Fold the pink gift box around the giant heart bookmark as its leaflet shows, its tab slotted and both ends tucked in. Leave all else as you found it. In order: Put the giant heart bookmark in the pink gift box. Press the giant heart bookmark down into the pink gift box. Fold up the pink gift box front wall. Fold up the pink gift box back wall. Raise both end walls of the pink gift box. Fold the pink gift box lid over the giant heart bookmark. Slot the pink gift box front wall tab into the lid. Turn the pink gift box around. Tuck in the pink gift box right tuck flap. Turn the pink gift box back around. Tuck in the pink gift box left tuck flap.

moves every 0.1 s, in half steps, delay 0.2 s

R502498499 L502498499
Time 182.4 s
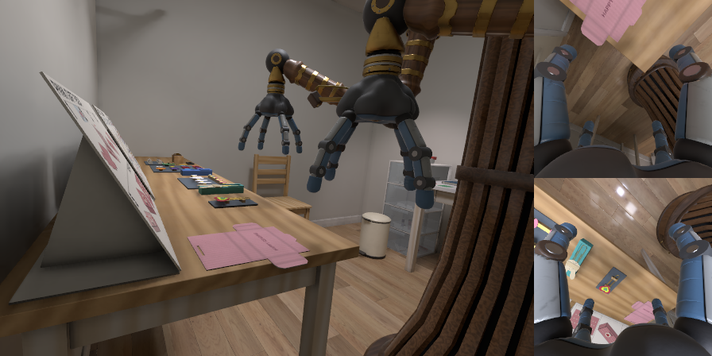C509 R505512482500600500538500407195t500390679i609500679m500609679r391500679e602476464 L546521368500600500462500593196t500610679i610500679m500390679r390500679e630462308

hold
R500496496
R495494491499500503500
R490494484
R484492480497498503500
R481488477497498503500
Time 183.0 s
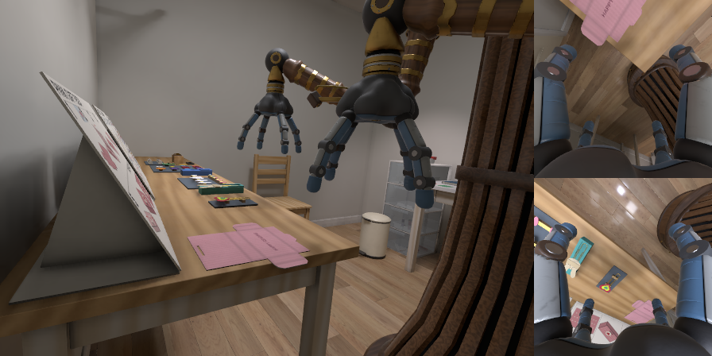C509 R504511480499600499538500407195t500390679i609500679m500609679r391500679e601476464 L546521368500600500462500593196t500610679i610500679m500390679r390500679e630462308

R477486472498498505500e480496503
R473486467496498506500e479496506
R471484468496498506500e476496505
R469480462494496507500e474494503
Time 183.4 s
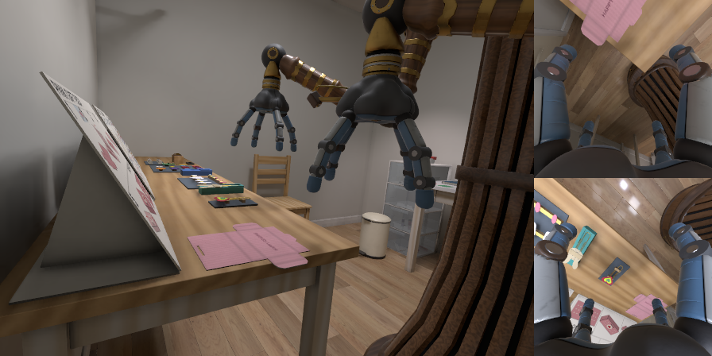C509 R498509474496600497539499408195t500390679i609500679m500609679r391500679e598475464 L546521368500600500462500593196t500610679i610500679m500390679r390500679e630462308

R467478461494496507500e470492507
R466476459496496506500e469492509
R464476460496496506500e467492510
R467476461496496506500e468492512
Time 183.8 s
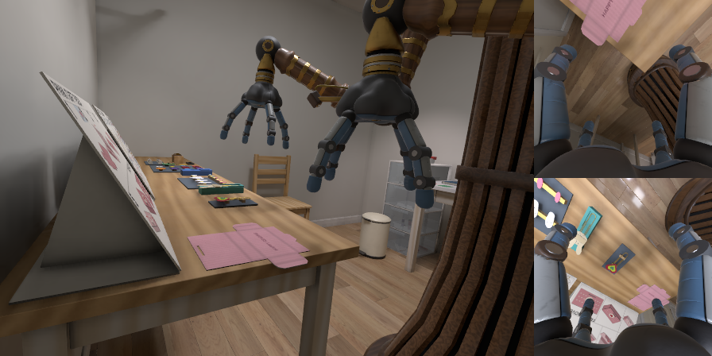C509 R490505466492599494542497409195t500390679i609500679m500609679r391500679e592474466 L546521368500600500462500593196t500610679i610500679m500390679r390500679e630462308

R468476460496496506500e469490516
R470478464496496506500e471490519
R473480467498496505500e472490521
R478484470498496505500e473490525
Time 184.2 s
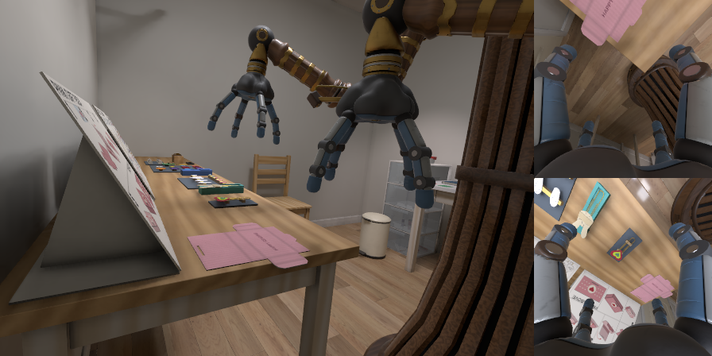C509 R482500457489599491545497411195t500390679i609500679m500609679r391500679e586472469 L546521368500600500462500593196t500610679i610500679m500390679r390500679e630462308

R479486472e472488529
R485490476499496503500e473486531
R489494481500496500500e476486532
R494500485502498499500e478486534
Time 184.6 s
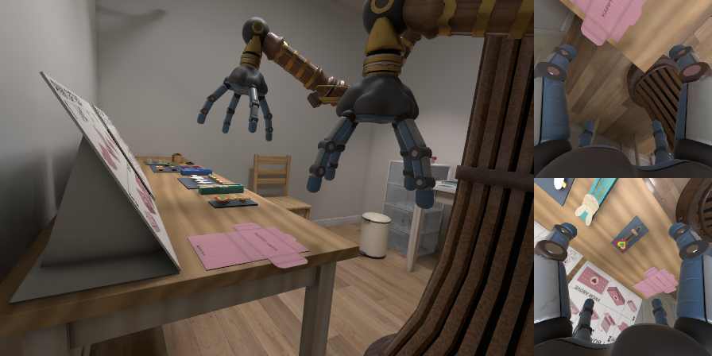C509 R477497451487599490547498412195t500390679i609500679m500609679r391500679e581469475 L546521368500600500462500593196t500610679i610500679m500390679r390500679e630462308

R498504490502498499500e481488535
R502508495501498497500e483488536
R506512498502498495500e484486538
R511516500502498495500e486486537
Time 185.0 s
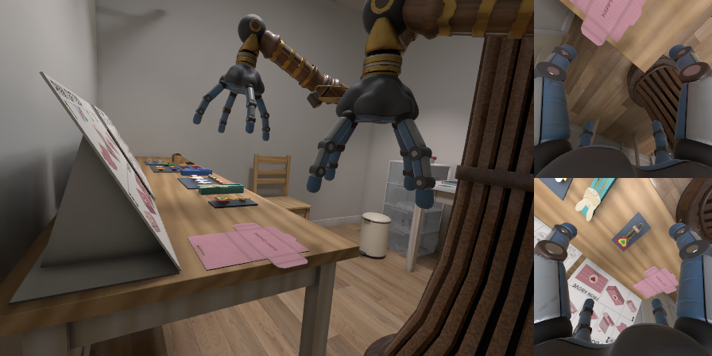C509 R476499449488599492548499412195t500390679i609500679m500609679r391500679e577467482 L546521368500600500462500593196t500610679i610500679m500390679r390500679e630462308

R515518505502500495500e490488536 L504500499
R516520509504500494500e492488535
R518520508504500494500e493488532
R519522510504500494500e494488530
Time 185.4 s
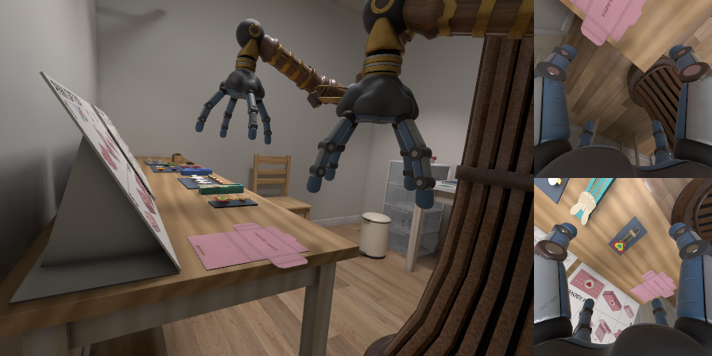C509 R478503450492600495549499413195t500390679i609500679m500609679r391500679e576465490 L546521368500600500462500593196t500610679i610500679m500390679r390500679e631462308

R519522512504502494500e496490529
R519520512504502494500e496490525
R519516510502500495500e496490523
R516514509502500495500e496492518
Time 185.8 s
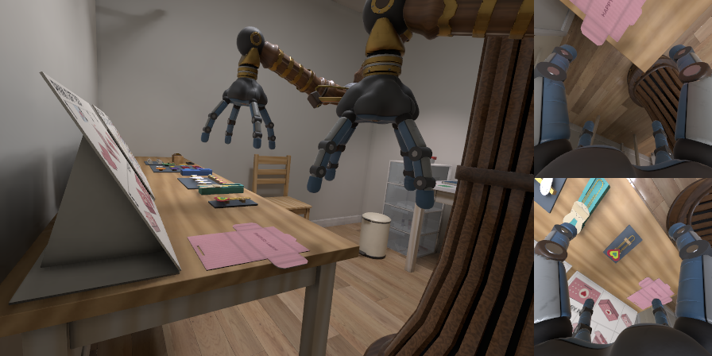C509 R482509453497600499548500412195t500390679i609500679m500609679r391500679e577463496 L546521368500600500462500593196t500610679i610500679m500390679r390500679e631462308

R515512507e497494514
R512508504501500497500e495494510
R508504504501500497500e494494507
hold
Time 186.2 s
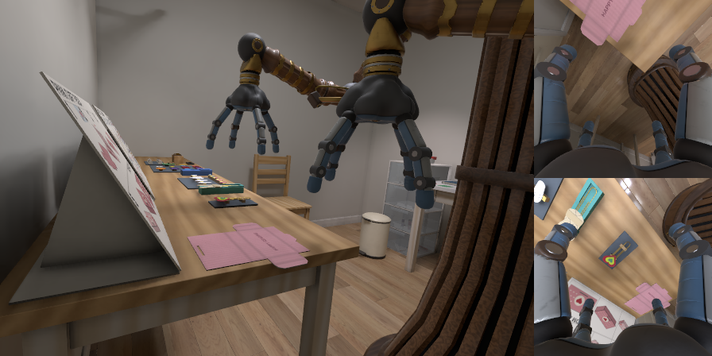C509 R484512455499600500548500412195t500390679i609500679m500609679r391500679e577462499 L546521368500600500462500593196t500610679i610500679m500390679r390500679e631462308

hold
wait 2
R504496500
R506496500
R506496498
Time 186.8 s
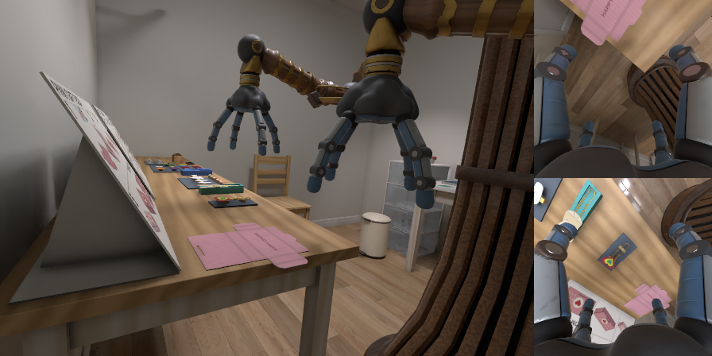C509 R485512455500600500548500412195t500390679i609500679m500609679r391500679e577462500 L546521368500600500462500593196t500610679i610500679m500390679r390500679e631462308

hold
hold
hold
R502502499 L502504499
R502514499e494516500 L502516499e496516500
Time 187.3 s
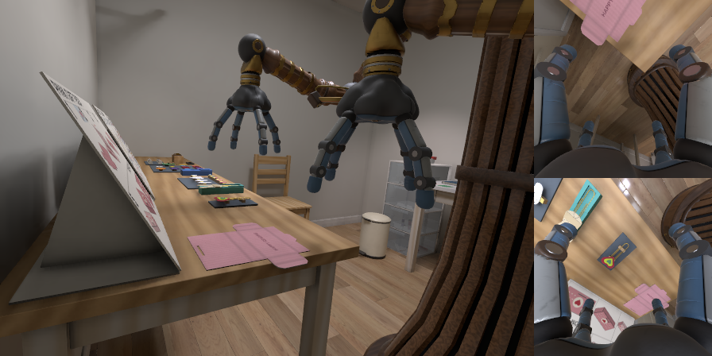C509 R485512455500600500548500412195t500390679i609500679m500609679r391500679e577462500 L546521368500600500462500593196t500610679i610500679m500390679r390500679e631462308

R504530499e494534500 L504530499e497534499
R504544499e496542500 L504544499e498544501
R502552499e499542498 L502552499e501544504
R502546499e497540499 L502548499e499542503
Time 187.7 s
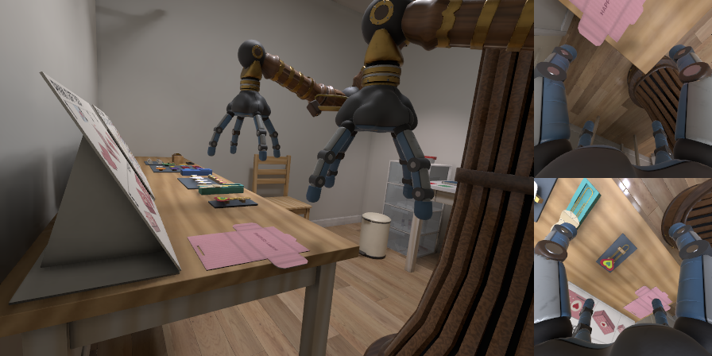C509 R485518455500600500548500412195t500390679i609500679m500609679r391500679e577468500 L546527368500600500462500593196t500610679i610500679m500390679r390500679e631468308

R504538499e496540500 L502540499e497540499
R504536499e496540500 L502538499e497540499
R504538499e496540500 L504538499e497540499
R502538499e494538500 L504538499e497540499
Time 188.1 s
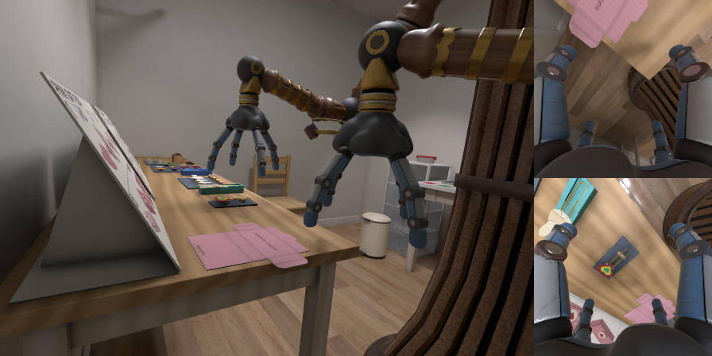C509 R485528455500600500548500412195t500390679i609500679m500609679r391500679e578478499 L546538368500600500462500593196t500610679i610500679m500390679r390500679e631477308

R502532499e492538503 L502532499e495538498
R502518499e492528503 L502520499e493530498
hold
hold
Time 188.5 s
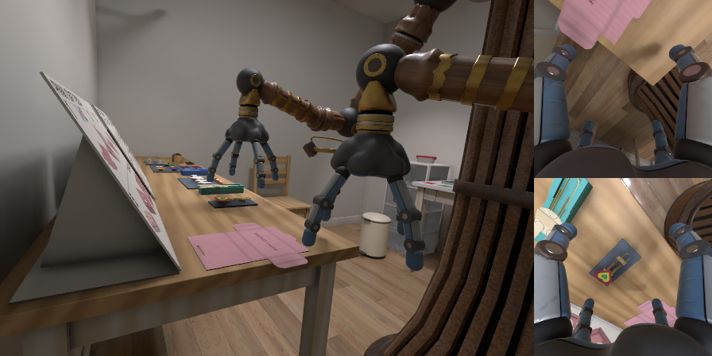C509 R485535455500600500548500412195t500390679i609500679m500609679r391500679e577486500 L546544368500600500462500593196t500610679i610500679m500390679r390500679e630486308

hold
hold
hold
Ri503500499r497500499
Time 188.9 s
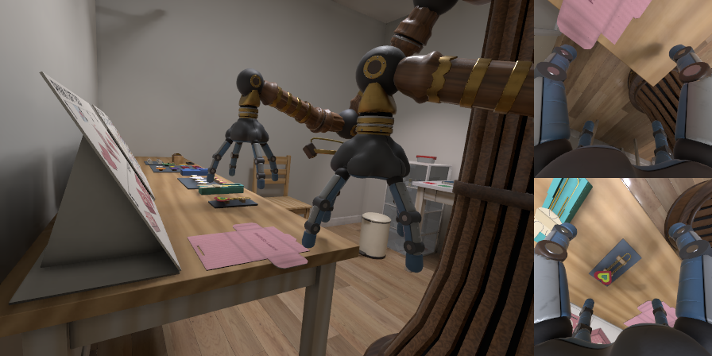C509 R485535455500600500548500412195t500390679i609500679m500609679r391500679e577486500 L546544368500600500462500593196t500610679i610500679m500390679r390500679e630486308

Ri512500495r488500495
Ri521500490r479500490
Ri524500487r476500487
Ri520500487r480500487
Ri515500488r485500488
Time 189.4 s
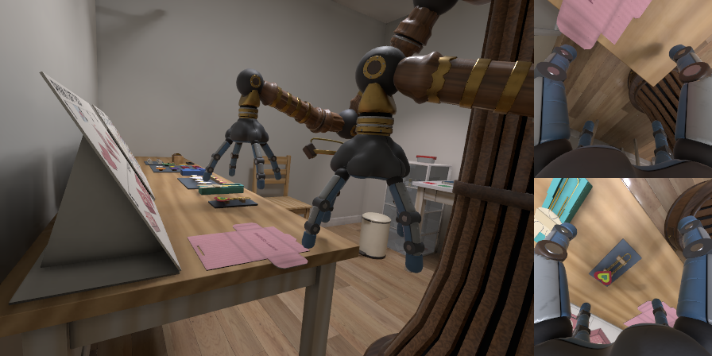C509 R485535455500600500548500412195t500390679i630500670m500609679r370500670e577486500 L546544368500600500462500593196t500610679i610500679m500390679r390500679e630486308

Ri510500492r490500492
hold
hold
Rt500505500m500495500 L477496502500510500500t500494500i494500500m500506500r506500500
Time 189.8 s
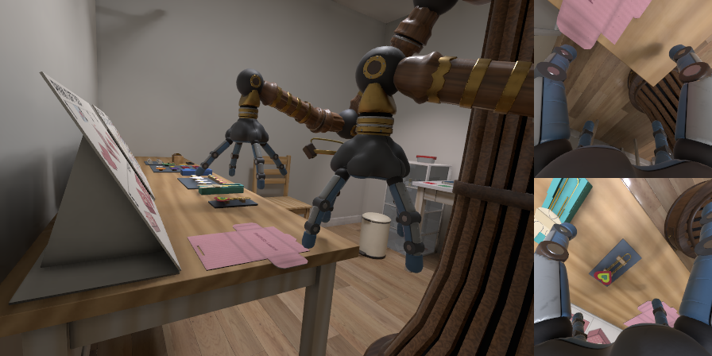C509 R485535455500600500548500412195t500390679i646500658m500609679r354500658e577486500 L546544368500600500462500593196t500610679i610500679m500390679r390500679e630486308

Rt500511500m500489500 L451494505500518500500t500489500i489500500m500511500r511500500
R502500499t500512500m500489500 L439494508501522502500t500489500i489500500m500512500r512500500e430468496
R502502499t500509500m500489500 L440494509501522502500t500492500i489500500m500511500r511500500e434466494
R502500499t500506500m500489500 L441492507501522502500t500494500i489500500m500511500r511500500e435466498
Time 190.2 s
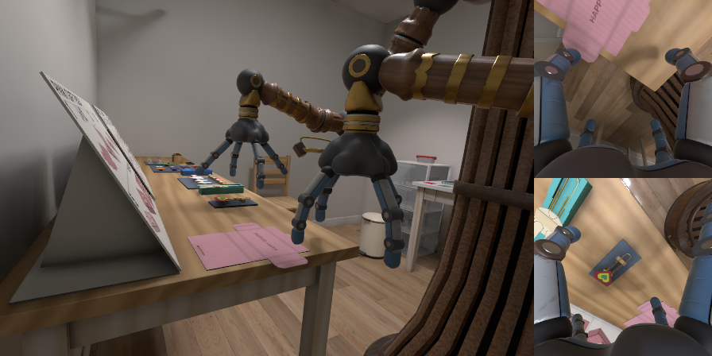C509 R485536455500600500548500412178t500401679i646500658m500599679r354500658e577486500 L537544369501600500473501596178t500599679i599500679m500401679r401500679e621482307

Rt500505500m500489500 L443492506501522502500t500495500i489500500m500511500r511500500e439466503
Rt500505500m500489500 L443492506501522502500t500494500i489500500m500511500r511500500e442464504
R504500499t500507500m500489500 L443492508503522501500t500493500i496500500m500504500r504500500e443464508
Rt500508500m500489500 L441494507503522501500t500492500i496500500m500504500r504500500e445464512
